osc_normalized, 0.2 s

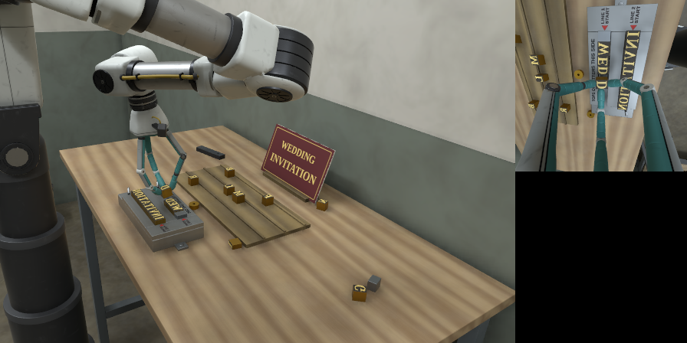R 299 85 77, 16 0 -99, -87 48 -14, 16, tips 0 -17 199, 16 11 200, -6 3 196. Base. Camera -24 -812 529, 51 76 -40, 84 -54 3

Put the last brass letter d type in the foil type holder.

[0.007, -0.010, -0.026, -0.013, 0.031, -0.012, 0.99, 0.000, 0.000, 0.000, 0.000, 0.000, 0.000, 0.000, 0.000, 0.000, 0.000, 0.000, 0.000]
